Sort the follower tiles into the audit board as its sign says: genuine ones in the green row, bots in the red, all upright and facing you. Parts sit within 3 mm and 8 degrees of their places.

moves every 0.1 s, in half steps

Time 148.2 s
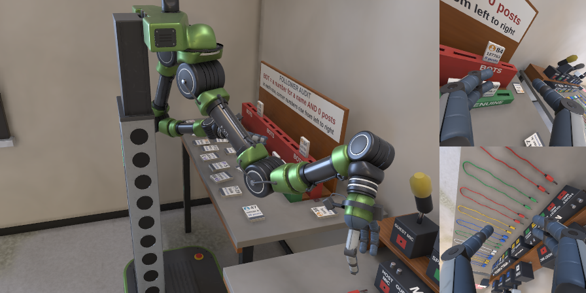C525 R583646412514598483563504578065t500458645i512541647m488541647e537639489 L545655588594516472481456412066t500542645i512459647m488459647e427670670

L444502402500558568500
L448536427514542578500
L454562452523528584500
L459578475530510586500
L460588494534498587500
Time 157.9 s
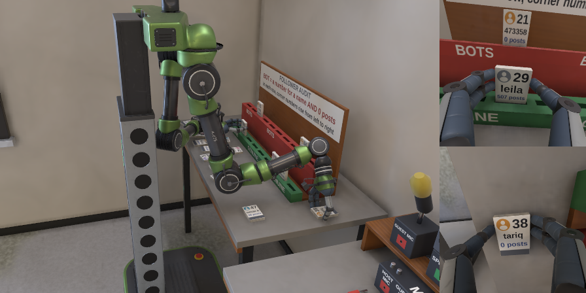C525 R597705542500600500472500596058t500462645i512538647m488538647e511673548 L533688706596501529529501404055t500536645i512464647m488464647e447673626

Rt500502500i500498500m500498500 L490498498t500503500i500496500m500497500
Rt500509498i500493499m500493499 L482496498t500504500i500495500m500496500
Rt500516497i500487498m500488498 L467494502t500504500i500497500
R498496500t500517496i500486498m500486498 L452494513500498500500
R496482499i500486498 L446494534498494500500t500502500
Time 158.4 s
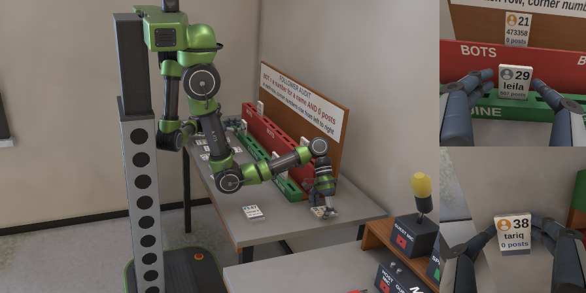C525 R598705542500600500472500596053t500466645i512536646m488536646e511673548 L529687707596501530530501404064t500541645i512460647m488460647e448672625

R485466502498498500500t500513497i500487498m500487498 L447494557498492500500
R446448511494488499500t500512498i500488498m500489498 L455494575498490500500
R403436526490474500500t500511498i500489498 L459496585496490501500
R370430542484462500500t500510499i500490499m500490499 L463496590496490501500
R354430557479452501500m500491499 L467494591496490501500
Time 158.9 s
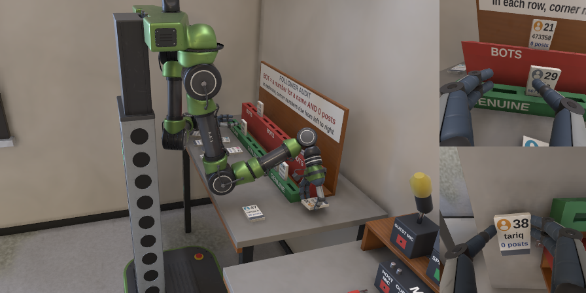C525 R586695545501600495462504592053t500465645i512536646m488536646e501675547 L520687720594502535535499406065t500542645i512460647m488460647e453674632

R353434571473444502500i500491499 L471496592498490500500
R356438584470438503500t500510498i500492499m500492499 L475496593498490500500
R366444593467436502500 L477496593498490501500
R375450597467434502500t500509498 L479496592498490501500
R387458600465434500500m500493499 L479496592498490501500
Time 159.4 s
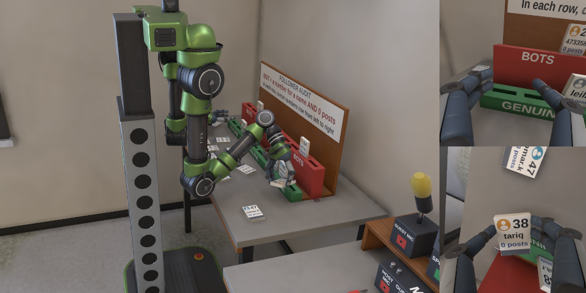C525 R559683561506597476428521567053t500465645i512535647m488535647e483676541 L515686739591503541541497409065t500542645i512460647m488460647e455676647

R394462604465434500500 L481496592496490501500
R401468608464430497500 L481496592496490501500
R404470612462428495500 L483496593496490499500
R406472623458424494500 L483496593498490500500
R405474633455424491500 L483496593498490500500
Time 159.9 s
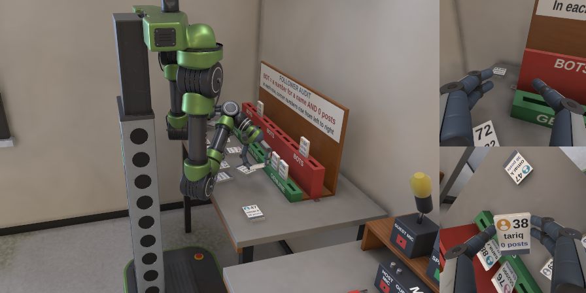C525 R540676582525587458408535519053t500465645i512535647m488535647e485676538 L511686758588504546547495412065t500542645i512460647m488460647e455675662

R409476642451422490500 L485496593498488501500
R414480648450422488500 L485496593498488501500
R422482650449422483500 L485496593498490501500
R428486649449420479500 L485496593498490501500
R436490651450420475500 L488496592498490501500
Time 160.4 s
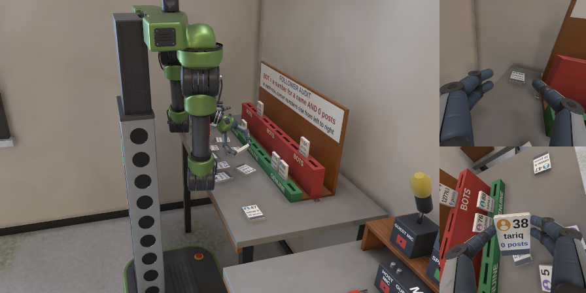C525 R525672611557567453419539457053t500465645i512535647m488535647e486676551 L509686778585505552553494415065t500542645i512460647m488460647e454672678

R446494653451420473500 L488496592498490501500
R456498654452420470500 L488494592498490501500
R468504657452420468500 L486494591496490501500
R481508660453422464500 L486496589496490501500
R495514662456422460500 L487496585498490501500
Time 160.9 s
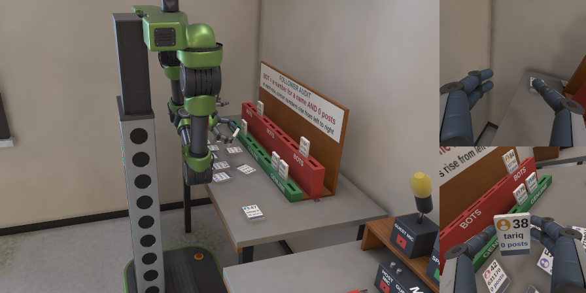C525 R518671642589538474462529412053t500465645i512535647m488535647e483675559 L506685796581507558558492419065t500542645i512460647m488460647e453665694

R514520662459422457500 L488496573498492500500
R533526660463426458500 L490496557498492500500
R554532656469432459500 L492496539
R574536644474438463500 L494496523
R584540620481450470500
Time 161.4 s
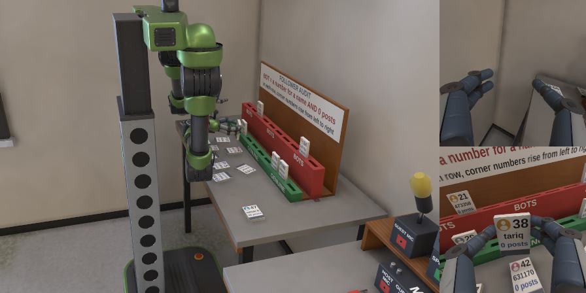C525 R525675674599509513513508401053t500465645i512535647m488535647e484674563 L504685808579507561562491422065t500542645i512460647m488460647e453659704

R584540593485462478500
R566532559
R546524532
R523514514
hold
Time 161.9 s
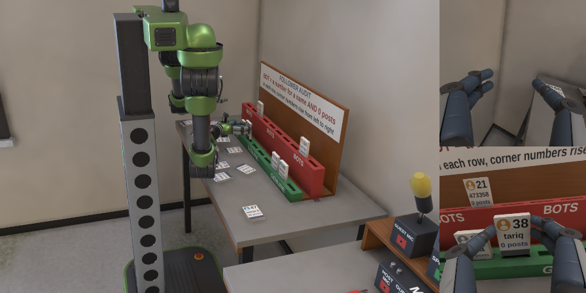C525 R537681687596501529529500404053t500465645i512535647m488535647e487673567 L504685809579508561562491422065t500542645i512460647m488460647e452658705

R504502501500498500500
hold
hold
R499498498
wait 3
R499498496 L499496496
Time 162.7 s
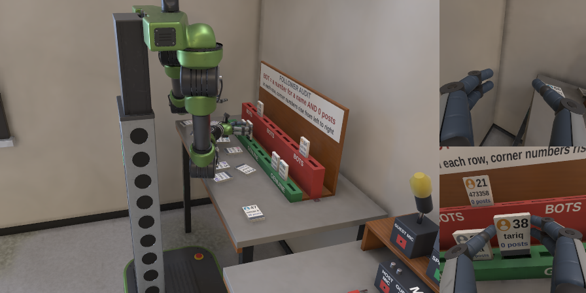C525 R538681687596501530530500404053t500465645i512535647m488535647e487673568 L504685809579507561562491422065t500542645i512460647m488460647e453658705

hold
hold
hold
hold
R500502500500502498500
R500506500500504498500
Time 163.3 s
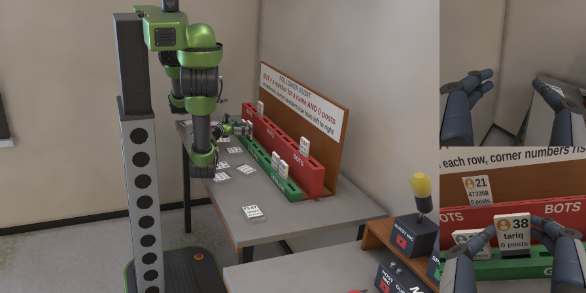C525 R538681687596500529529500404053t500465645i512535647m488535647e487673567 L504685809579507561562491422065t500542645i512460647m488460647e453658705

R500512500500504498500
R500518498
R499522498
R499524498
R499522498
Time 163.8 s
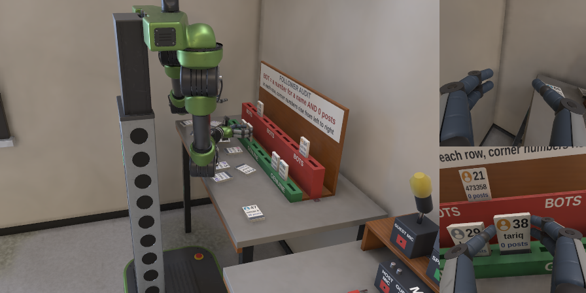C525 R538685687596500528528500404053t500465645i512535647m488535647e487673569 L504685809579507561562491422065t500542645i512460647m488460647e453658705

R499518498
hold
hold
hold
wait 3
R500500498
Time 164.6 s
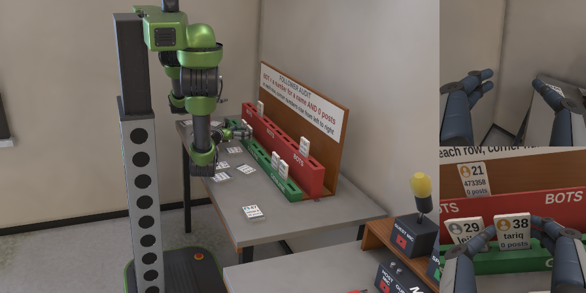C525 R538687687596500528528500404053t500465645i512535647m488535647e487673569 L504685809579507561562491422065t500542645i512460647m488460647e453658705

hold
hold
hold
Rt500507499i500494499m500494499 L504490493501502506500
R499500498t500502500i500498500m500498500 L510484484501506513500
Rt500499500i500501500m500501500 L521470472503512523500
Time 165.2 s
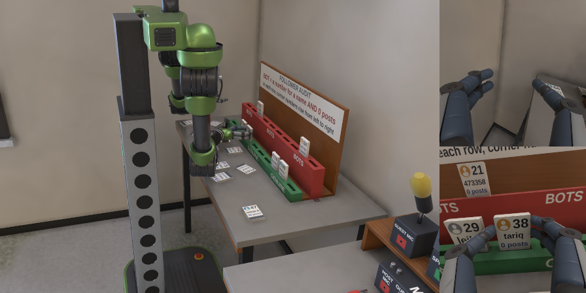C525 R538687687596500528528500404054t500465645i512536647m488536647e487673569 L505684808579510561561493421065t500542645i512460647m488460647e453659704

R497498497t500498500i500502500m500502500 L530460460503516532500
R482496491t500497500i500503500m500503500 L536452453505516538500
R465490491504496501500t500496500i500504500m500504500 L542448448506514543500
R449466508520478509500 L543446443508510543500
R444442527536458521500t500497500 L545442441512508544500
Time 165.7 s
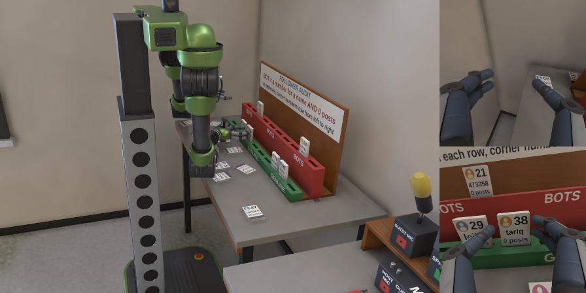C525 R534686687595500531531503405062t500460645i512540647m488540647e487673568 L512676799580528553553510416065t500542645i512460647m488460647e456663698

R450430535540446528500 L543446443513504540500
R461430534537442532500 L542450448514500536500
R471436526531442534500 L539454450513496532500
R476440515519436542500 L544448445517492533500
R475444500507430547500 L548444438520488534500
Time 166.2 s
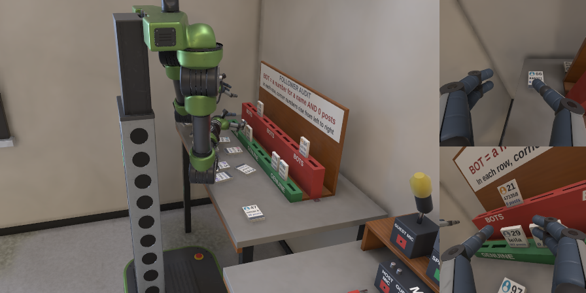C525 R526673695576508565559534427065t500459645i512541647m488540647e488675559 L521667789570543557548530418065t500542645i512460647m488460647e461666691

R479460476492436548500 L548442438524486529500
R484480457481448545500 L543448441523484524500
R492502442469458542500 L540452446522484518500
R506528419454470544500 L545450443523478514500
R521546392439484549500 L551444436528474513500
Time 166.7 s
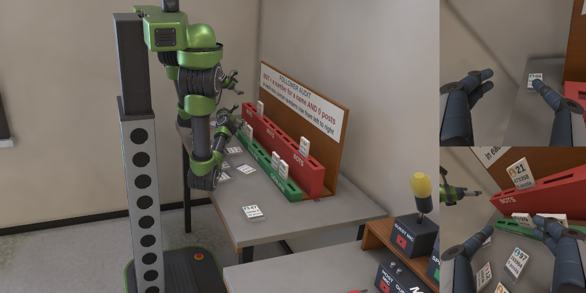C525 R523670688541537583569547445065t500459645i512541647m488540647e489676550 L530657778555544571550551429065t500542645i512460647m488460647e466670682

R532556372433498547500 L551444434529472509500
R536554369436510542500 L544450439526474504500
R528542394452514529500 L530462454519480498500
R517526430467512519500 L517474471513488497500
R507514463 L508484485
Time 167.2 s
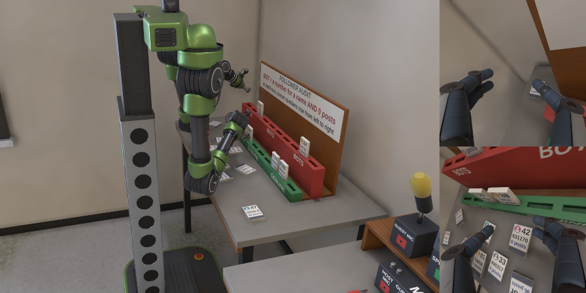C525 R528681665528573562556540427065t500459645i512541647m488541647e487676545 L538648768541534585558562447065t500542645i512460647m488460647e469672673

L504492493
L501496496502498500500
hold
R499498498
hold
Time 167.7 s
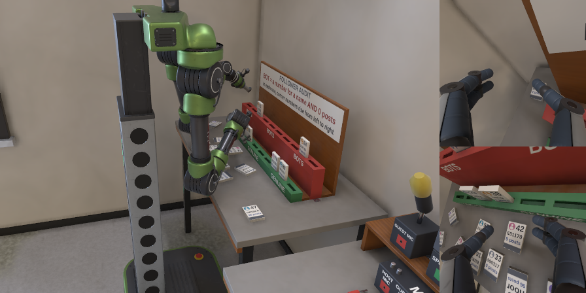C525 R529682664528576559554538425065t500459645i512541647m488541647e487676545 L538647768540532586559563449065t500542645i512460647m488460647e469672672

hold
hold
B499505500
B498514500
B496526501
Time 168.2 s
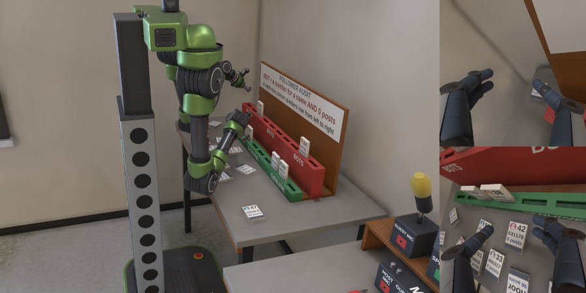C525 R528681665528576559554538425065t500459645i512541647m488541647e486676547 L538647769540532586558563449065t500542645i512460647m488460647e468672674

B495537501
B494546501
B493553501
B492558501
B492560501
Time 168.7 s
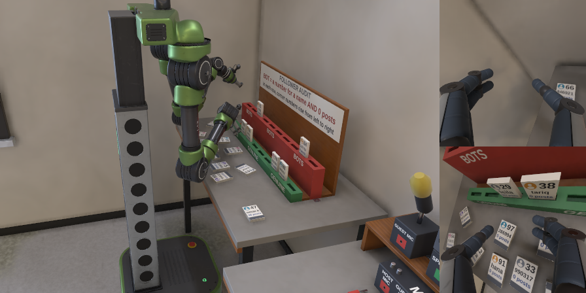C525 R517681690528576559555538425065t500459645i512541647m488541647e475676571 L526647794540532586559563449065t500542645i512460647m488460647e457672698

B492560501
B492557501
B493552501
B494545501
B495536501
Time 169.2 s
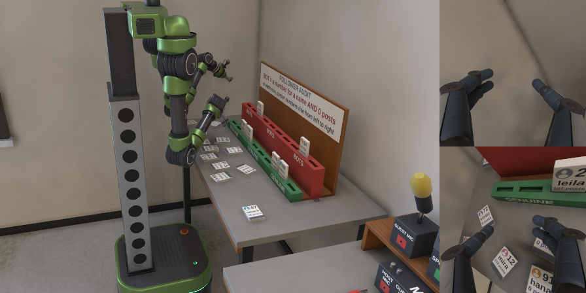C525 R503682718528576559555538425065t500459645i512541647m488541647e463676598 L512648822540532586559563449065t500542645i512460647m488460647e444672725

B496526501
B498514500
hold
hold
hold
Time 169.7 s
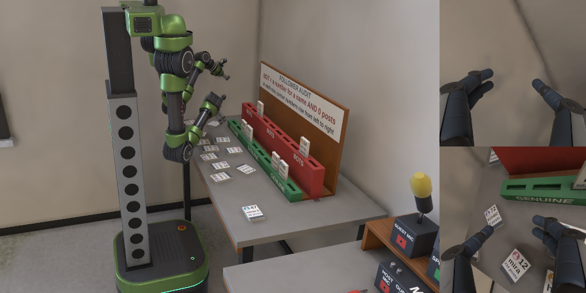C525 R500681724528576559555538426065t500459645i512541647m488541647e460676605 L509647828539532586559563449065t500542645i512460647m488460647e441672732

hold
hold
hold
L499498498
hold
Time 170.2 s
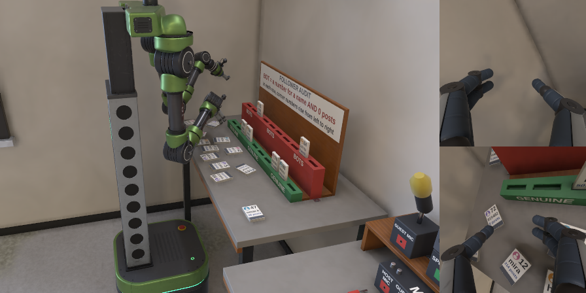C525 R500682724528576559555538426065t500459645i512541647m488541647e460676605 L509648828539532586559563449065t500542645i512460647m488460647e441672732

hold
hold
hold
R501502494495502503500 L508506492492502500500
R507508489490504508500 L521518481483502504500
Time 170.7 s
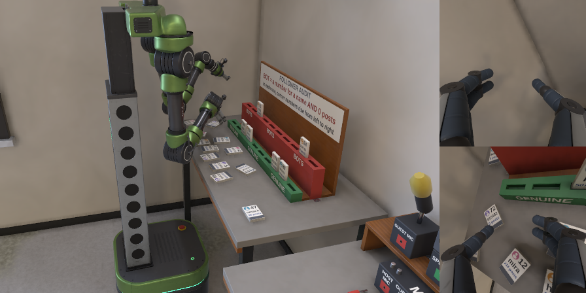C525 R500682723527577558554537425065t500459645i512541647m488541647e460676605 L510648827540534585559562448065t500542645i512460647m488460647e441672732

R517512482480508515500 L549538461461506509500
R525514473472514522500 L577560441441508514500
R529514466466518527500 L596574430425508520500
R533516461462522527500 L605584421419508527500
R532514457462524527500 L607586420420506531500
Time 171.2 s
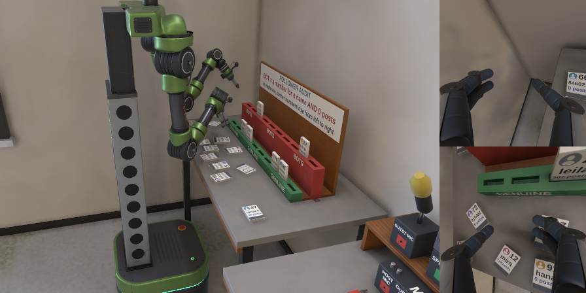C525 R506685718519590538541528413065t500459645i512541647m488541647e463676611 L526663815537571561550540423065t500542645i512460647m488460647e451668740

R528514454463526526500 L607588420421506535500
R524516448463526526500 L605590421426506539500
R520520447463526524500 L600592424430506540500
R514528444463526524500 L592592433438504540500
R508534446465524522500 L581592440447504538500
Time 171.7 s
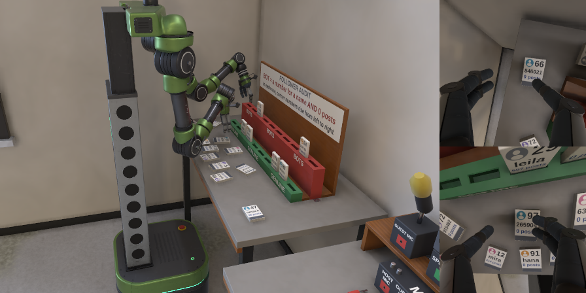C525 R510690707507599512521510403065t500459645i512541647m488541647e468675618 L546682800515597518540511409065t500542645i512460647m488460647e469656750

R503538455473518518500 L567588449459502533500
R500538467480512513500 L552582460468502527500
R499530479 L530564471
R497522489 L515544483490502508500
L502524492
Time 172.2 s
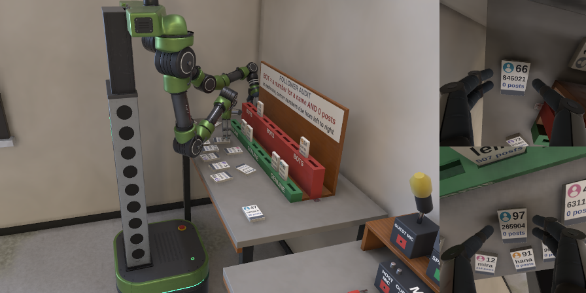C525 R510697702500600500514500401065t500459645i512541647m488541647e469675618 L554696794500600500538500408065t500542645i512460647m488460647e481644755

hold
L499502498
hold
hold
hold
R502514499498502500500 L503512495
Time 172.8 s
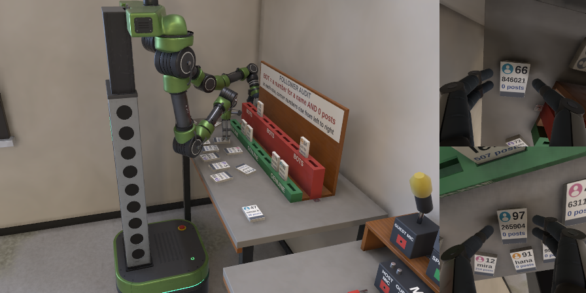C525 R510697702500600500514500401065t500459645i512541647m488541647e468675618 L555697794500600500538500408065t500542645i512460647m488460647e481644755

R502528499 L506528493
R502538499 L506538493
R502538499 L503538495
R500530498 L501530496
R499522498 L499520498
